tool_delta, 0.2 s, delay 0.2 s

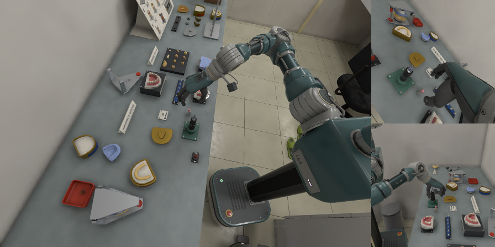R 87 569 432, -1 100 -1, -98 -1 -21, 59, tips 15 10 124, 23 84 125, 6 84 125, -10 40 66, -21 39 60. Base. Camera 693, 9 87 49, 99 -10 0

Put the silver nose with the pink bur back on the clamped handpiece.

R490499549500500497490t500508500i500496500m500494500r499500500l501500499 B500500500
